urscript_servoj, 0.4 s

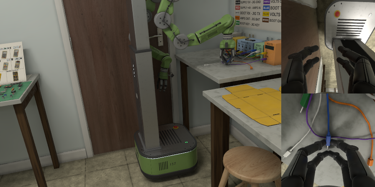R joints 10 -25 50 88 121 147 148, 402 -256 874, 1 0 -100, 79 -61 0, 5, tips 18 -10 145, 18 11 145, -18 5 146, -18 -4 146. L joints -9 -35 -10 100 159 82 -105, 56 192 600, -25 0 -97, 0 -100 0, 50, tips 18 33 146, 18 -33 146, -18 -33 146, -18 33 146. Torso joints 745. Base. Camera -407 -1714 1305, 14 93 -35, 98 -19 -10
servoj([0.1822, -0.4446, 0.8674, 1.5436, 2.1080, 2.5680, 2.5777]) # right
rq_move(244) # right
set_thumb([0.018, -0.010, 0.145]) # right
set_index([0.018, 0.011, 0.145]) # right
set_middle([-0.018, 0.005, 0.146]) # right
set_ring([-0.018, -0.004, 0.146]) # right
servoj([-0.1549, -0.6142, -0.1700, 1.7382, 2.7749, 1.4230, -1.8411]) # left
rq_move(154) # left
set_thumb([0.018, 0.033, 0.146]) # left
set_index([0.018, -0.033, 0.146]) # left
set_middle([-0.018, -0.033, 0.146]) # left
set_ring([-0.018, 0.033, 0.146]) # left
set_torso([0.745])
set_base([0.000, 0.000, 0.0000])

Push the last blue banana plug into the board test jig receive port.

servoj([0.2110, -0.4479, 0.8364, 1.5575, 2.1294, 2.5329, 2.5740]) # right
rq_move(255) # right
set_thumb([0.018, 0.016, 0.129]) # right
set_index([0.018, -0.027, 0.120]) # right
set_middle([-0.018, -0.035, 0.115]) # right
set_ring([-0.018, 0.035, 0.115]) # right
servoj([-0.1581, -0.6145, -0.1700, 1.7384, 2.7756, 1.4225, -1.8381]) # left
rq_move(153) # left
set_index([0.018, -0.033, 0.147]) # left
set_middle([-0.018, -0.033, 0.147]) # left
set_ring([-0.018, 0.033, 0.147]) # left
